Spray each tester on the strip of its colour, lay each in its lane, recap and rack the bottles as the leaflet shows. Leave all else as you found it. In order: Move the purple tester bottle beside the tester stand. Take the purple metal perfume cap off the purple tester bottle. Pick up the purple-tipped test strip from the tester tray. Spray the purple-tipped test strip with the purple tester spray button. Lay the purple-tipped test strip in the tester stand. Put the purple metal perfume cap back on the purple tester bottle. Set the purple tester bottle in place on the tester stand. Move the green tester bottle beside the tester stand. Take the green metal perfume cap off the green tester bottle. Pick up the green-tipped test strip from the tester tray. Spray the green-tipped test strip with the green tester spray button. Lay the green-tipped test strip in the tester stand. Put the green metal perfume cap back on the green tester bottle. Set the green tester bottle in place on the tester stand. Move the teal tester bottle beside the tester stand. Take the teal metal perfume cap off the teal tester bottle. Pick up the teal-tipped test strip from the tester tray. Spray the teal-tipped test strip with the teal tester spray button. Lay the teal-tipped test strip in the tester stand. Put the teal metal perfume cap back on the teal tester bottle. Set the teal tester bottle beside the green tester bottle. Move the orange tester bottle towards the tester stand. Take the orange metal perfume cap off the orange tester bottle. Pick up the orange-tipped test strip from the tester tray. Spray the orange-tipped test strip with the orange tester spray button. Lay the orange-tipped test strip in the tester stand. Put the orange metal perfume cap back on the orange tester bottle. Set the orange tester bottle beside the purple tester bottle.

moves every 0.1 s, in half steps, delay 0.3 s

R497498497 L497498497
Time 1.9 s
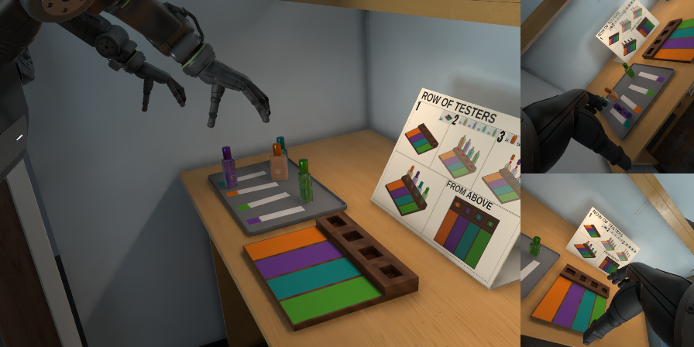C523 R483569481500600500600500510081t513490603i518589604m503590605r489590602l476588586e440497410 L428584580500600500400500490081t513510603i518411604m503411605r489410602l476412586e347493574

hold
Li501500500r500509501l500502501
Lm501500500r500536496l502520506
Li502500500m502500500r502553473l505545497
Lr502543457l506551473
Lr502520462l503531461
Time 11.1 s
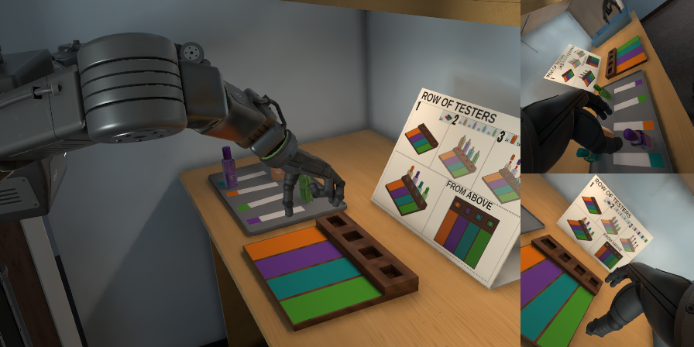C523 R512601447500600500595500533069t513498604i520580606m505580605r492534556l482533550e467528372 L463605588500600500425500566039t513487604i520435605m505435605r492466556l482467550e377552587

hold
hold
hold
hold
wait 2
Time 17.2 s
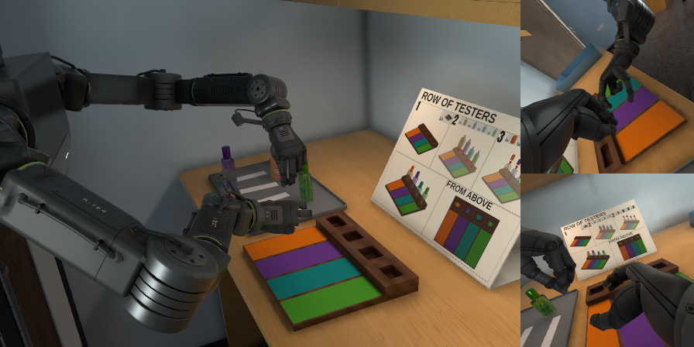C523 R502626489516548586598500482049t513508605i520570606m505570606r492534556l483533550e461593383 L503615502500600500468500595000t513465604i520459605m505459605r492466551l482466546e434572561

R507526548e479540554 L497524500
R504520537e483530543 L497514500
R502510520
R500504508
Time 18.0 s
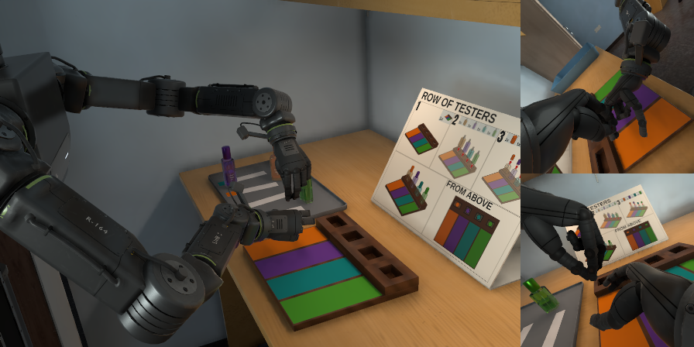C523 R504634501516547587598500482049t513508605i520570606m505570606r492534556l483533550e455603395 L504621501500600499469501595000t513465604i520459605m505459605r492466551l482466546e434575560

R497498497 L488496519500496500500t500506500i501493501m501492500r500500502l500500501
R498492489 L479494542500490500500t500516501i501484501m500486501r500500503l500501503
R494486476 L468492562500486500500t500520501i501479500m500483501l500501503e456488546
R491472452 L458490585500482500500t500516500m500483500e440482558
R486462431 L451488600500482500500i499490499r500500502l500500501
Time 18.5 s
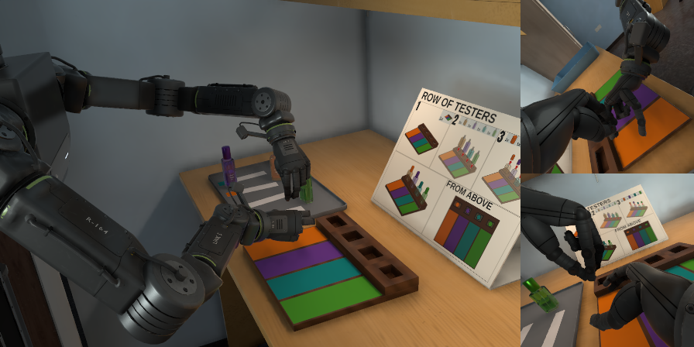C523 R504634501516547587598500482049t513508605i520570606m505570606r492534556l483533550e455603395 L503621503500600499468501595000t513468604i520455606m505454605r492466552l482466546e432574562

R485460427 L446486610500482500500l501500501
R487466436 L444486614500482500500
R490476457 L444486614501482501500
L444486614500482503500
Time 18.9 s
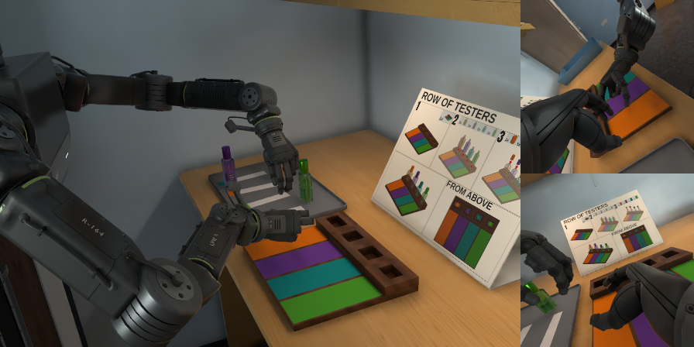C523 R502630493516547587598500482049t513508605i520570606m505570606r492534556l483533550e455601385 L496619518501600499458501591038t513486604i520436605m505436605r492466554l482467549e420571573

R498496491500500500500 L446486615500482503500
L446486615501482501500
R499498499 L446486615501482501500
L444486614500482500500
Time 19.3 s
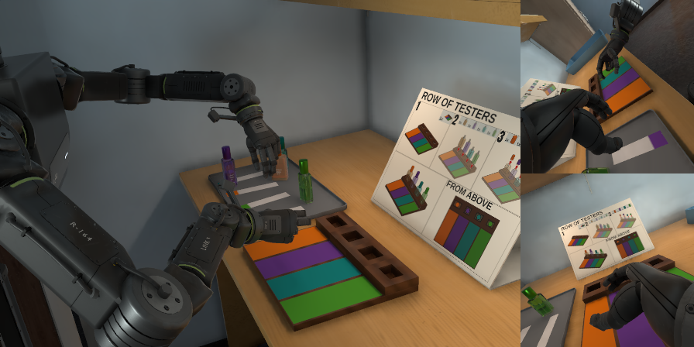C523 R501626486516547587598500482049t513508605i520570606m505570606r492534556l483533550e454599379 L487617538501600500449501586040t512487604i520435605m505435605r492466555l483467550e405567581

L444486614500482500500
L444486614500482500500
L444486614501482501500
L445486611501482501500
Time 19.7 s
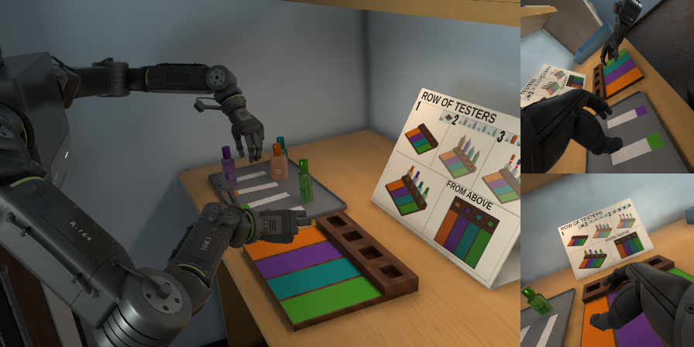C523 R501626486516547587598500482049t513508605i520570606m505570606r492534556l483533550e454599379 L478615558501600499440501580040t512487604i520435605m505435605r492466555l483467550e391562585

L449486601501482501500
L457488586501482501500
L469490564501486501500
L479494542501490501500
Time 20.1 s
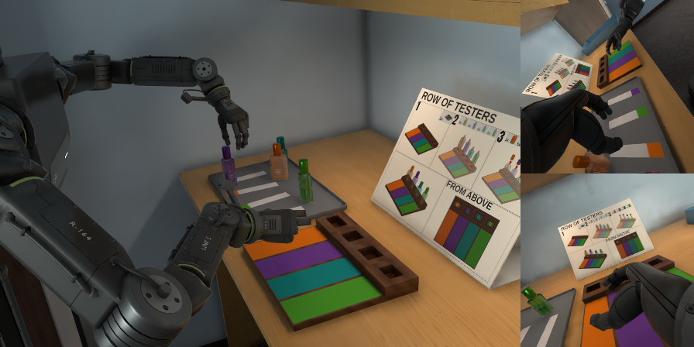C523 R501626486516547587598500482049t513508605i520570606m505570606r492534556l483533550e454599379 L468613577500600500431501573040t512487604i520435605m505435605r492466555l483467550e381556587

L488496522500494500500
hold
hold
hold
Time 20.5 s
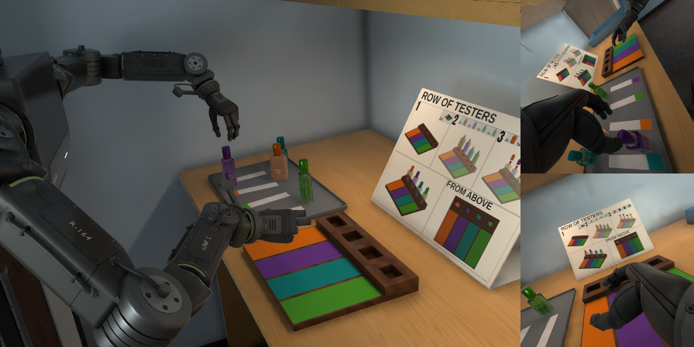C523 R501626486516547587598500482049t513508605i520570606m505570606r492534556l483533550e454599379 L463611588500600500426500567040t512487604i520435605m505435605r492466555l483467550e378554587

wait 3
L499508496
L499522496
L499542496
L497556497
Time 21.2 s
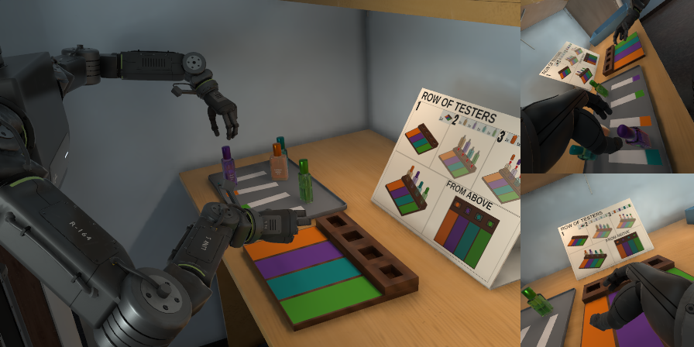C523 R501626486516547587598500482049t513508605i520570606m505570606r492534556l483533550e454599379 L463611589500600500425500566040t512487604i520435605m505435605r492466555l483467550e378554587

L497554497
L497542497t500497500i500503500m500503500
L497526497t500495500i500505500m500505500
Lt500495500m500505500
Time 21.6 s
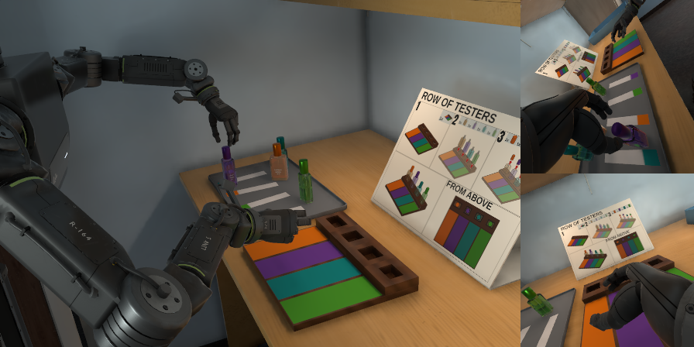C523 R501626486516547587598500482049t513508605i520570606m505570606r492534556l483533550e454599379 L463619589500600500425500566040t512487604i520435605m505435605r492466555l483467550e379557587

Lt500496500i500504500m500505500
L499500499t500496500i500504500m500505500
Lt500496500i500504500m500505500
Lt500496500i500504500m500505500
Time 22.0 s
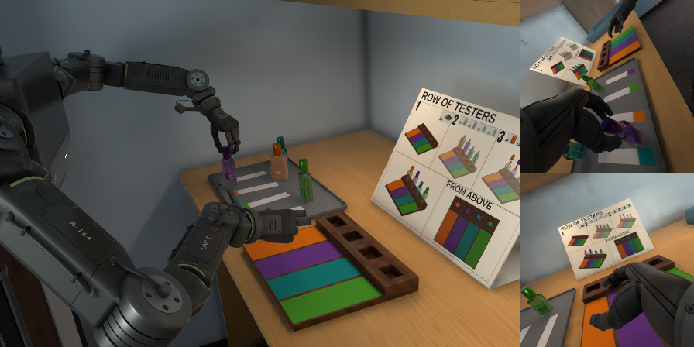C523 R501626486516547587598500482049t513508605i520570606m505570606r492534556l483533550e454599379 L463623589500600500425500566030t513482604i520439605m505439605r492466555l483467550e380558586

Lt500496500i500504500m500505500
Lt500496500i500504500m500505500
Lt500501500i500505500m500499500
L499496496i500505500m500499499
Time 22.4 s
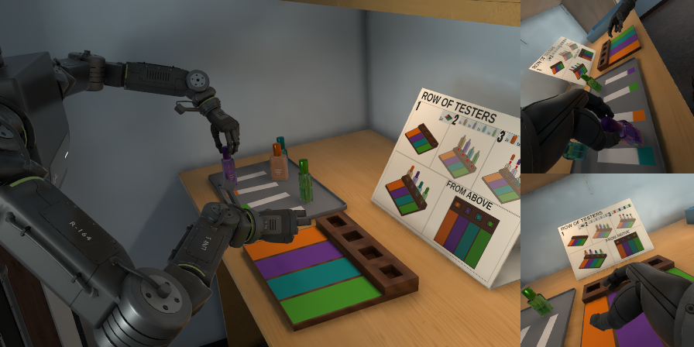C523 R501626486516547587598500482049t513508605i520570606m505570606r492534556l483533550e454599379 L463624589500600500425500566021t513478604i520444605m505445605r492466555l483467550e380558586

L497482497t500497499i499500500m500502499
L499464499t501490498i499501499m500506499r500500499
L499450499t501486496i499503498m499507498r500500497l500500498
L497448497t501488497
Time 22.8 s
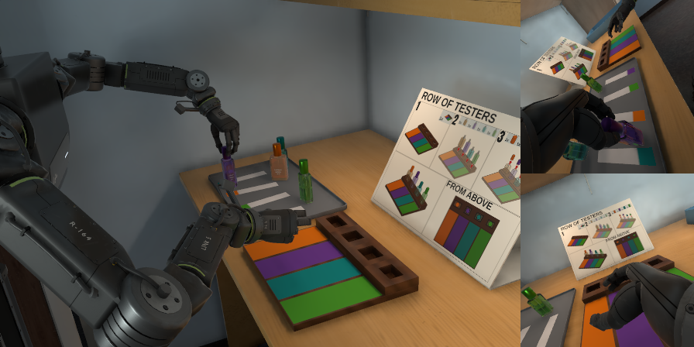C523 R501626486516547587598500482049t513508605i520570606m505570606r492534556l483533550e454599379 L463623589500600500425500566020t513479605i520448606m506445605r492466555l483467550e380558586

L497462497i500504499
Lt500489497i500505499m500508497r500500498l501500498
Lt500487497i499506499r500500498
Lt500485496i499506498m500509496r500500498l500500498
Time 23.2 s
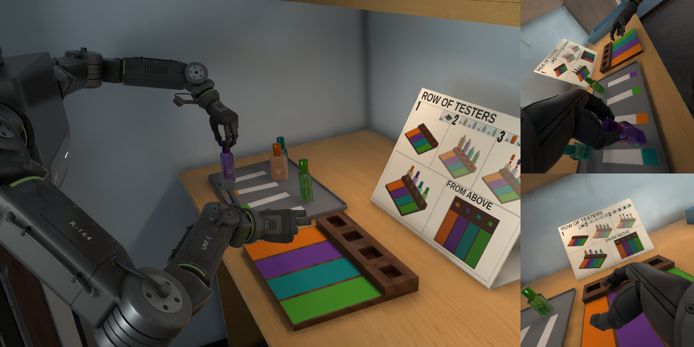C523 R501626486516547587598500482049t513508605i520570606m505570606r492534556l483533550e454599379 L463616589500600500425500566016t513476604i519448605m505447606r492466553l482467548e378555587

Lr500500498l500500498
Lr500500498
Lr500500498l500499498
hold
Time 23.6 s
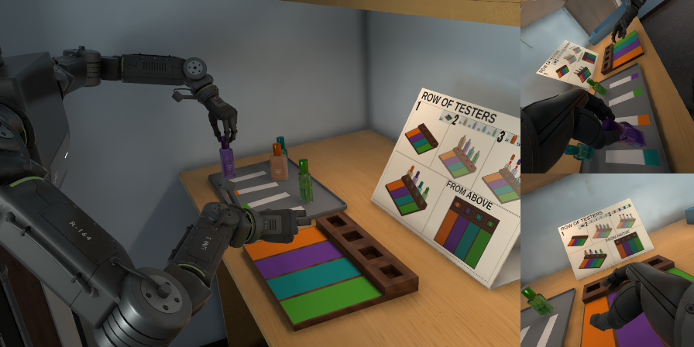C523 R501626486516547587598500482049t513508605i520570606m505570606r492534556l483533550e454599379 L463615589500600500425500566016t513476604i520448605m505447605r492466551l483467546e378555587

hold
R499490501 L505496487500502500500r499499499l500499499
R498480507 L511496474501506499500
R500480511500502500500e515490513 L522496450501512499500
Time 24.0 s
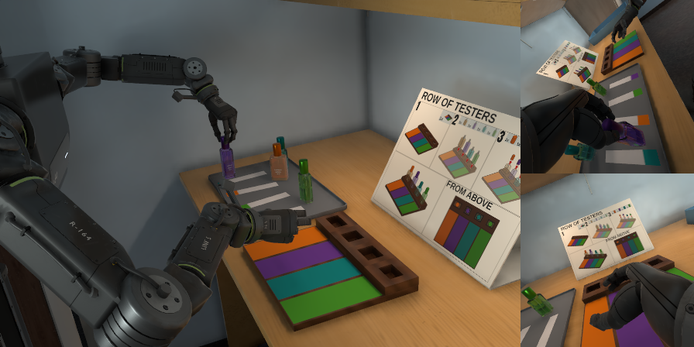C523 R501626486516547587598500482049t513508605i520570606m505570606r492534556l483533550e454599379 L463615589500600500425500566016t513476604i520449605m505447605r492466548l482466544e378555587

R501488513e513494518 L531496425500516500500e530512500
R501508510 L544494403500520500500r500499499e541518497
R501526504 L550494386500520500500e551520496
R500526500 L553494378501522499500
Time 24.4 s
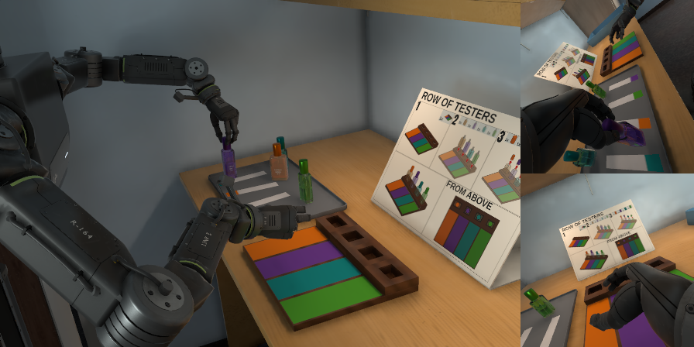C523 R501624487517547587598500481049t513508605i520570606m505570606r492534556l483533550e455598381 L465615584500600500428500569016t513476604i520449605m505447605r491465548l482465543e381556587

L555494373500522497500
L555492373499522499500
L556492375499520499500
L556494375500520500500
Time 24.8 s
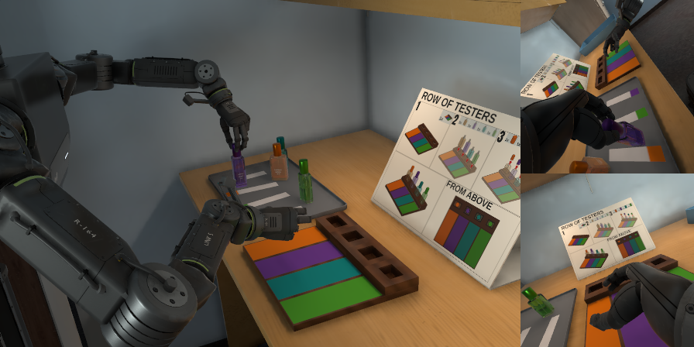C523 R501627489517547586598500481049t513508605i520570606m505570606r492534556l483533550e455600382 L474614565500600500437500578016t513476604i520449605m505447605r491464547l482465543e390560586

L556494375500520497500
L555494373500520497500t499485496i499505499m500509496r500499500
R497498497 L555494373500522497500
L555494373499522499500e597518446
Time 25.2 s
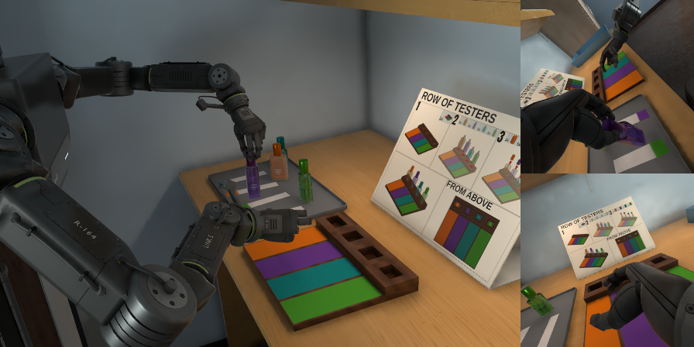C523 R501628489517547586598500481049t513508605i520570606m505570606r492534556l483533550e455600382 L484614544500600500447500585016t513476604i520449605m505447605r491464547l482465543e404566582

L554494376500522500500
L551494382501520499500
L547494391500520497500
L538500411500518497500
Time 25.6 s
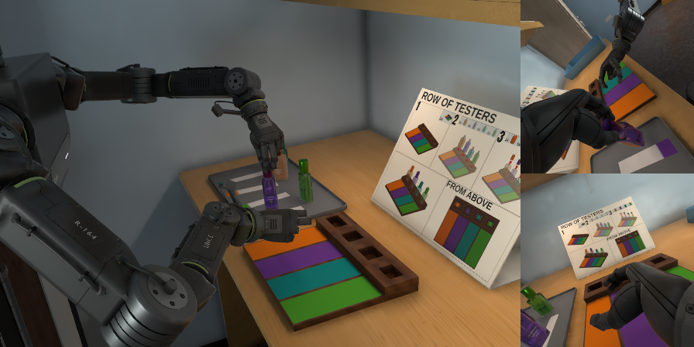C523 R501628488517547586598500481049t513508605i520570606m505570606r492534556l483533550e455599382 L494613523501600500459501591016t512476605i520449605m506447605r492464547l482465543e421569573

L525506436499514499500
R498500504 L514516462
R500504511 L505524482500504497500
R502512526 L500528494
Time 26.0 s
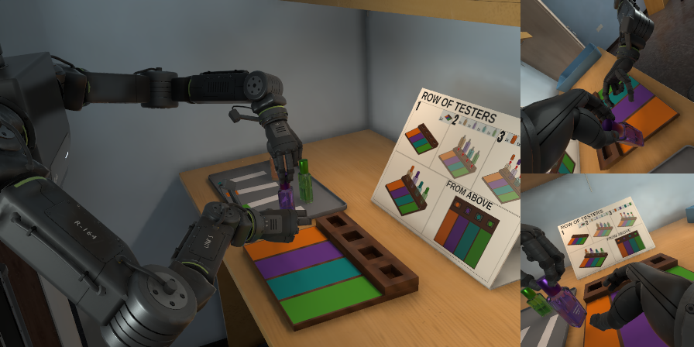C523 R501628488517547586598500481049t513508605i520570606m505570606r492534556l483533550e455599382 L502613506501600500469500595016t512476605i520449605m506447605r492464547l482465543e433571563

R506520538 L499528499
R508526550 L497522500
R509528554 L497514500
R507524546e504510551
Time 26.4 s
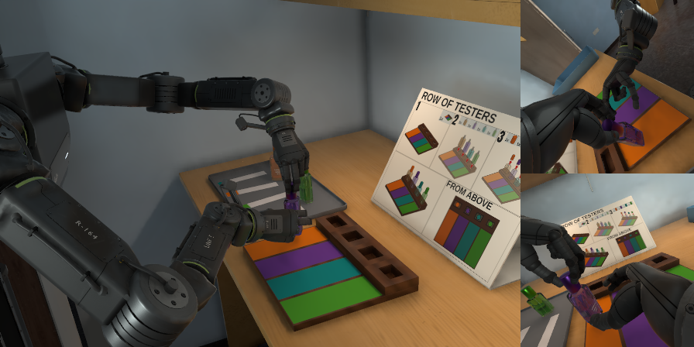C523 R502629491517547587598500481049t513508605i520570606m505570606r492534556l483533550e455601386 L504617502502600500472501596016t512476605i520449605m506447605r492464547l482465543e434574560

R503516533 Lt501485495i500504498
R501508516
R500502506
hold
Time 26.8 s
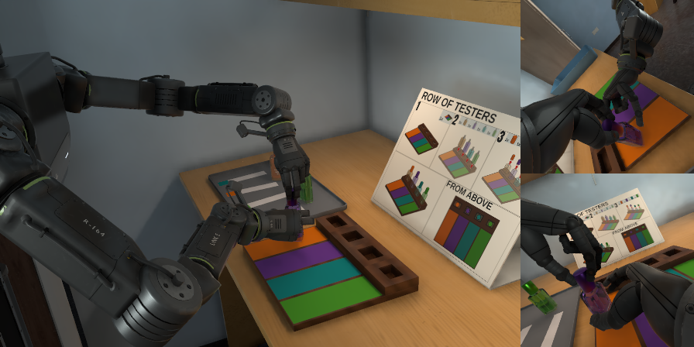C523 R503634500517547587598500481049t513508605i520570606m505570606r492534556l483533550e455603395 L504620502502600500472501596016t512476605i520449605m506447605r492464547l482465543e434574560

hold
R500500500t500503500i500498500m500497500 Lt502483495i499505499m499512495
R500502503t500505500i500496500m500495500 Lt502480493i498507498m499513494
Rt500505500m500495500
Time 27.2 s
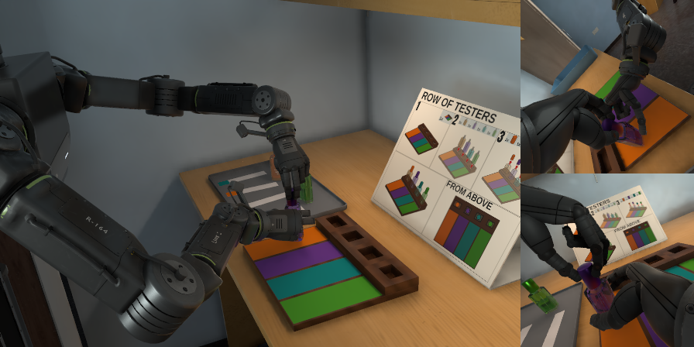C523 R504634501517547586598500481049t513508605i520570606m505570606r492534556l483533550e455604396 L504620502502600500472501596016t512476604i520449605m506447605r492464547l482465543e434575560

Rt500505500i500495500m500495500 Lt502480493
Rt500504500i500495500m500494500
Rt500504500i500494500m500495500
Rt500504500i500494500m500494500
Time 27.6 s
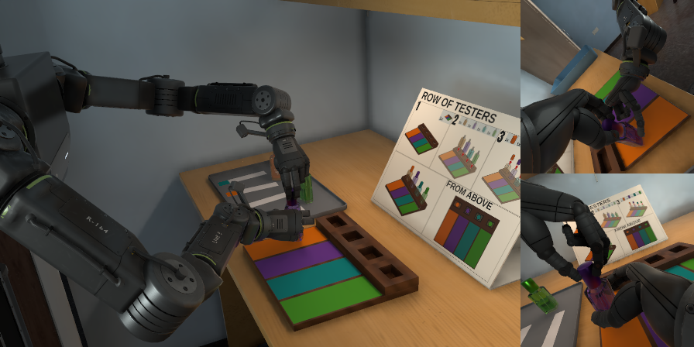C523 R504635502517547586598500481039t513514605i520566606m505564606r492534556l483533550e455604396 L504620502502600500472501596015t513476604i519449605m506447605r492464547l482465543e434575560

Rt500504500i500494500m500500499
Rt500504500i500493500
Rt500503499i500497499m500496499
Rt501511498i499493498m500492499r500500498l500500498
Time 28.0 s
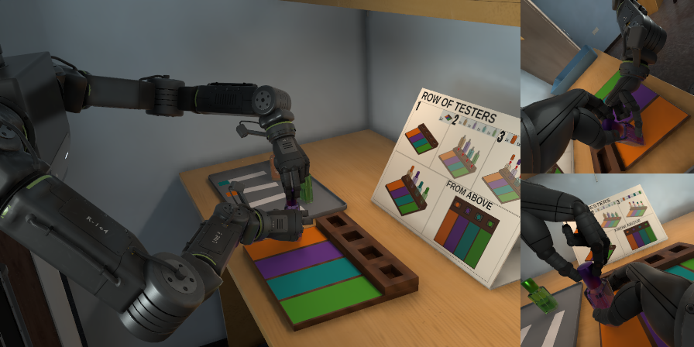C523 R504635501517547586598500481029t513518605i520559606m505560606r492534556l483533550e455604396 L504620502502600500472501596015t513476604i519449605m506447605r492464547l482465543e434575560

Rt501519495i499490497m500489497
Rt502521494i499489497r500500497l500500498 L499496499
Rt502522493i499488496m500489496l500500498 L499490499
Rt502521494r500500498 L499480499
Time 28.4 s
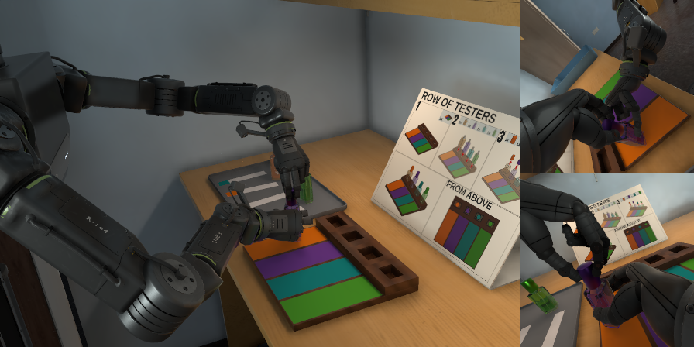C523 R504635501517547586598500481027t513519604i520558606m505558605r492534554l482533549e455604396 L504620502502600500472501596015t513476604i519449605m506447605r492464547l482465543e434574560

Ri498488497r500500498l501500498 L499470499t500480493
Rr500500498 L499456499
L497450500e507474505
Rr500500498l500500498 L496454498
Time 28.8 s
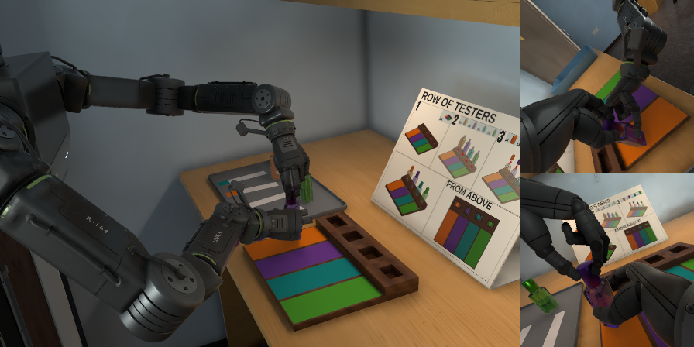C523 R504635501517547586598500481026t514519604i521558605m506558605r492533552l482533547e455604396 L504618502502600500472501596015t513476604i519449605m506447605r492464547l482465543e434574560

L497464497
L499478499
Rr500501498l500501499
hold
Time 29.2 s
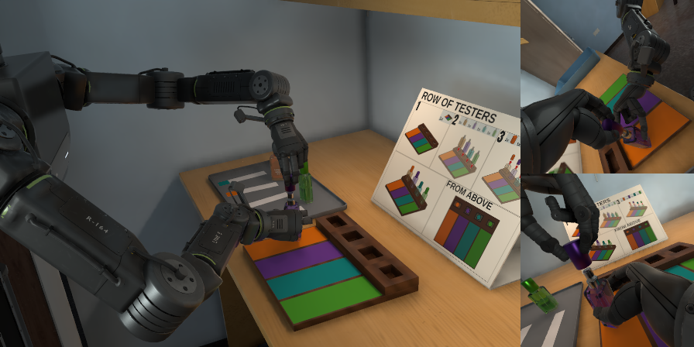C523 R504635502517547586598500481026t513519604i520558606m506558605r492533549l482533545e455604396 L503610502502600500472501596015t513476604i519449605m506447605r492464547l482465543e434570562

hold
R497498497t501516496i499491498m499492498 L497486497t500481494i500506498
R499496496t500506499i500497499m500497499 L496476498500498500500t499483494
Rt500499500i500501500m500501500 L493474495500490500500
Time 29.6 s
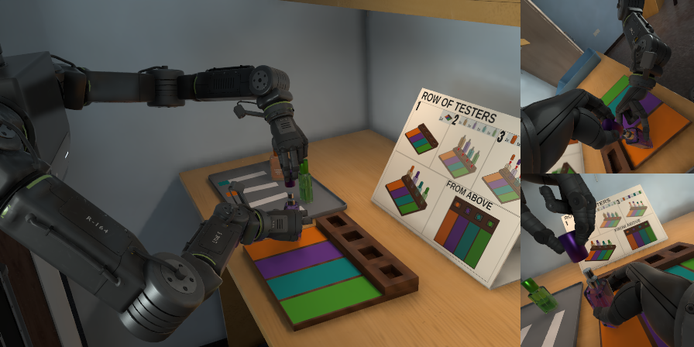C523 R504635502517547586598500481026t513519604i520558606m506558605r492534548l482534544e455604397 L504609502502600500472501596015t513476604i519449605m506447605r492464547l482465543e435569562

Rt500499500i500501500 L489482494500480500500t499484495i499504499m499511495
R497498497t500499500i500502500m500502500 L485492489500470500500t500484495i499503499
R497496494t501498500i500502500m500502500 L479496486500462500500t500485495
R495490483t501495500i500506500m500505500r500500502l500500501 L477498483500456500500
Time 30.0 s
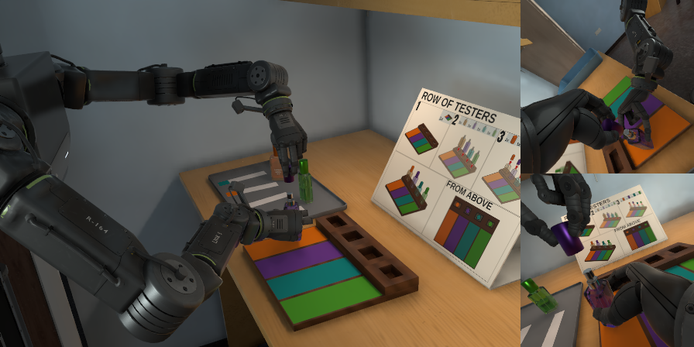C523 R504635501517547586598500481029t513517605i520559606m506559605r492534548l482534544e455604396 L503606502502600500467501594016t512476604i520449605m505447605r492464547l482465543e434568563

R493482469t500491500i500510500m500510500r500499503l500499503 L472498482500454500500t500485496
R489474453t499493500 L471500480500454500500
R490468442497498500500t499506500i500494500m499495500r500500506l500499505e508476441 L470500479500456500500e490492512
R494468440489494500500t500507500i500495500m499495500e518460440 L470498479500456500500
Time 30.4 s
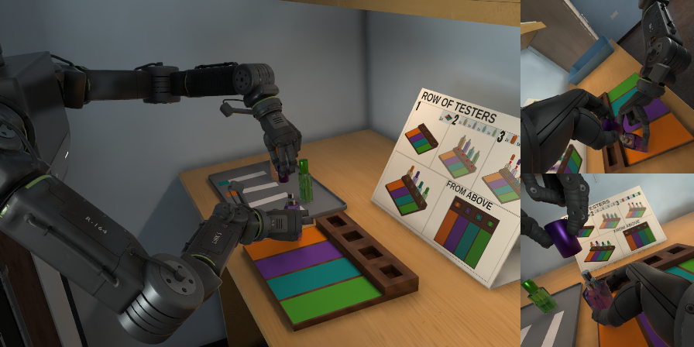C523 R504633499517547586598500481040t513512605i520565606m506565606r492534549l482534545e455603394 L500605500502600501446500584016t512476604i520449605m505447605r492464547l482465543e431567566

R498468445479488498500t500507500i500495500m500494500 L471498480500454500500
R508470452469484496500t500506500i500494500m500494500 L471498480500454500500
R513472455463480496500i500493500 L471498480500454500500
R517472457461480496500t500505500i500493500m500494500 L471498480500454500500
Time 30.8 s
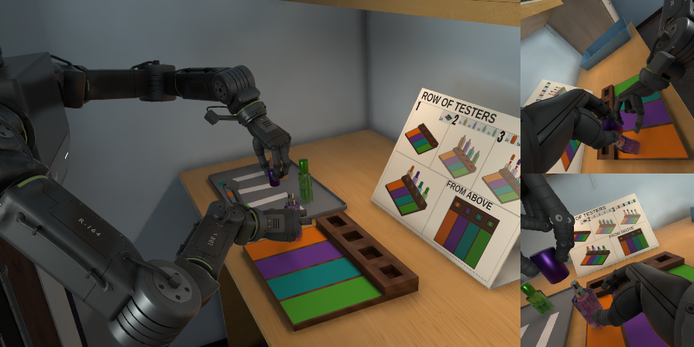C523 R502628489515552584599498483034t513516605i520563606m505563606r492534555l482533549e457598384 L495605497501600501425500567016t512476605i520449605m505447605r492464547l482465543e429566568

R519472455459480497500t500505500i500493500m500494500 L471498480500454500500
R519470455458480495500t500505500i500493500m500494500e538412479 L471498480500454500500e518502484
R520470454458478495500t500505499i499493499m500494499 L472500482500454500500e522488485
R519472455458478495500t500506499m500494499 L477508483500456500500e526482481
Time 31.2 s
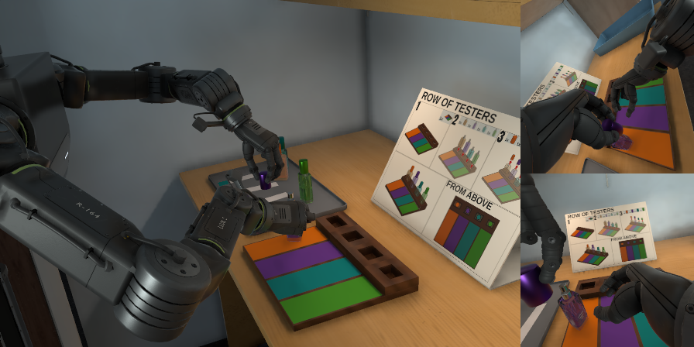C523 R505625482508569572600493495020t513522605i520555606m505555606r492534555l482533550e463586378 L490605494501600502410500544016t512476605i520449605m505447605r492464547l482465543e429568567

R519472455459478497500t500505500m500496500 L479524486501460499500e526484481
R517472457459478497500i500499500 L486552491501470499500e522488482
R519472455458480495500t500501500 L490582495500482500500e518492484
R517472457458480495500t500506498i500497499m500497498r500500499 L496606498500492500500e509512486
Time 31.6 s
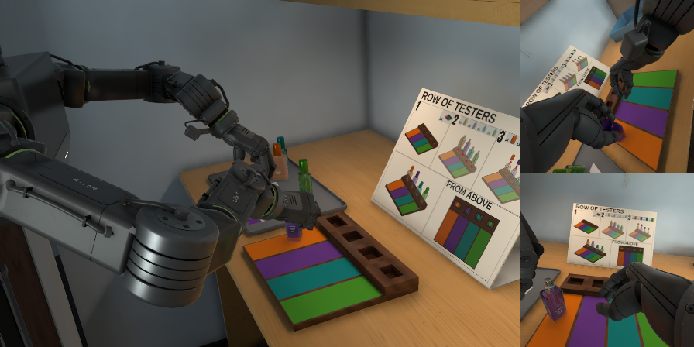C523 R508621473502584554599491510007t513528604i520548605m505548605r492534555l482533550e468571375 L486607491501600502402500519016t512476605i520449605m505447605r492464547l482465543e433566564

R519474458458480495500t500501500i501500500m500500499r499500500 L497618500e501536486
R519474458458478495500i500501500m500501500 L496616501e495554483
R517474460459478497500r500500501 L496606501500500500500e494552484
R514476462461480496500 L496582501
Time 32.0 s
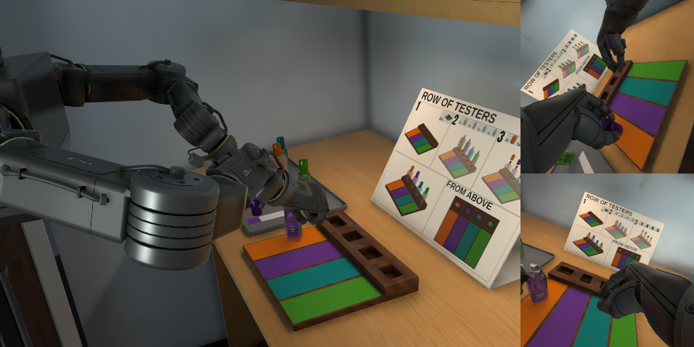C523 R512617465500595532597493523001t513532604i520546605m505546604r492534555l482533550e470560374 L486623490500600502401500511016t512476605i520449605m505447605r492464547l482465543e435567562

R511480471463482496500 L497560500
R508486479470486497500 L497536500
R505490487479490498500 L497522500t501485495
hold
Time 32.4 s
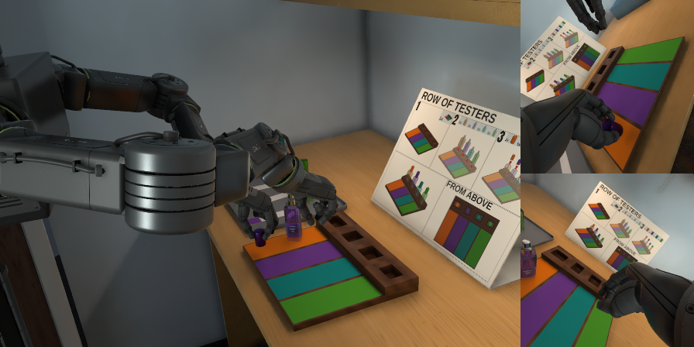C523 R515613458500600509593497536005t513531605i520548605m505548605r492534556l482533550e471551374 L485639490500600502401500511016t512476605i520449605m505447605r492464547l482465543e434575560

Lt501489497i500502499m500508496
Lt500496499i500501500m500503499
L500496500t499501500i500499500m500499500
Lt499501500i500499500m500499500
